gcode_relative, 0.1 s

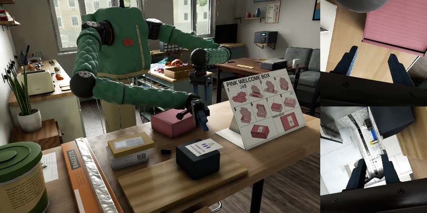R 926 -242 128, 80 -59 -11, -1 17 -98, 31. L 728 -7 137, 9 -1 -100, -99 6 -9, 60. Base. Camera 1421 -912 526, -70 62 -36, 68 74 -5

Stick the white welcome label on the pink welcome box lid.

T1 G91 G1 X9.8 Y-2.5 Z-8.1 A-0.3 B0.2 C-3.1 S30.7
T2 G91 G1 X0.3 Y0.7 Z-0.2
